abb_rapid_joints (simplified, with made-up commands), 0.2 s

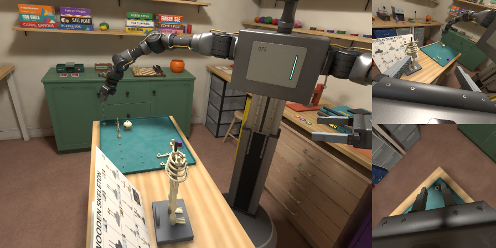R joints 97 94 -140 56 -33 1 -39, 210 -934 181, 10 -46 -88, -98 -22 0, 35. L joints 85 56 -86 97 -31 52 -116, 526 182 468, -13 -95 -28, -99 13 0, 110. Torso joints 875. Base. Camera 1179 77 726, -81 -36 -45, -44 89 8
T_ROB_R: MoveAbsJ [97.1,94.3,-140.4,56.2,-33.1,0.6,-39.2], v10, fine, tool0;
T_ROB_R: g_MoveTo 34.7;
T_ROB_L: MoveAbsJ [85.4,55.8,-85.8,97.0,-31.0,52.0,-116.0], v10, fine, tool0;
T_ROB_L: g_MoveTo 110.0;
Set_torso [874.7];
Set_base [0.0,0.0,0.0];

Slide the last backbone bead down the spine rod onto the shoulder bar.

T_ROB_R: MoveAbsJ [93.9,92.9,-141.7,56.0,-29.8,2.0,-35.9], v80, fine, tool0;
T_ROB_L: MoveAbsJ [85.3,55.9,-85.8,97.2,-30.9,52.0,-116.0], v10, fine, tool0;
Set_base [0.0,-0.2,0.0];
